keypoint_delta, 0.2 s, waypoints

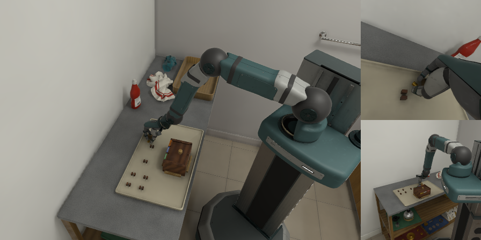R -93 1020 881, -12 98 -14, -75 0 66, 8, tips 15 30 125, 15 63 125, 6 43 74. Base. Camera 1047, 4 70 71, 100 -6 0

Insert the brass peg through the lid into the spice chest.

R500504499500500502500500502t500500500i500501500m500500500 B500500500
